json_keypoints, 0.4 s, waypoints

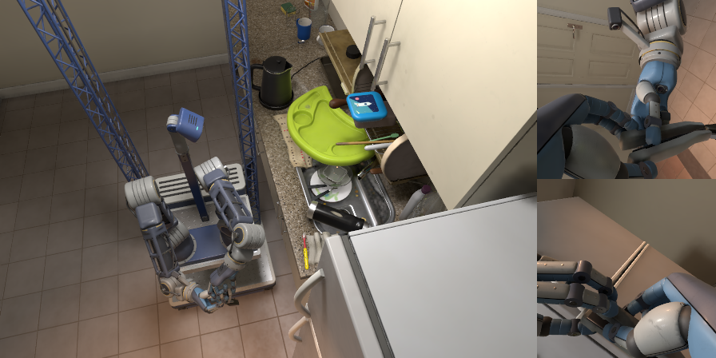R 585 63 1070, -1 94 35, 100 0 2, 0, tips 16 33 104, 14 48 105, 5 38 53, -8 36 47. L 583 67 1095, 49 4 -87, -8 100 0, 32, tips 13 -17 104, 20 -62 105, 5 -62 105, -9 -34 55. Camera 938 139 2238, -53 11 -84, 22 98 -1
{"right": {"points": [586.6, -49.5, 1027.9, 575.2, 62.8, 1070.0, 595.2, 62.9, 1070.5], "thumb": [15.5, 33.0, 103.8], "index": [13.7, 47.7, 104.9], "middle": [5.4, 37.6, 52.7], "ring": [-8.4, 35.8, 46.7]}, "left": {"points": [524.2, 62.5, 1199.8, 580.9, 92.8, 1095.2, 585.1, 40.8, 1095.4], "thumb": [12.6, -17.2, 104.2], "index": [20.1, -62.1, 105.3], "middle": [5.0, -62.0, 105.0], "ring": [-8.8, -34.2, 55.3]}}

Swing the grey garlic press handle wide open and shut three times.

{"right": {"points": [586.7, -50.3, 1027.9, 575.3, 62.0, 1070.1, 595.3, 62.0, 1070.5], "thumb": [15.6, 32.0, 103.7], "index": [14.1, 48.8, 104.9], "middle": [5.4, 37.6, 52.5], "ring": [-8.3, 35.5, 47.4]}, "left": {"points": [524.6, 62.8, 1199.8, 582.5, 77.1, 1095.2, 584.1, 57.1, 1095.3], "thumb": [17.6, -58.3, 85.0], "index": [17.3, -37.8, 97.2], "middle": [4.3, -39.8, 95.8], "ring": [-8.8, -34.2, 52.3]}}
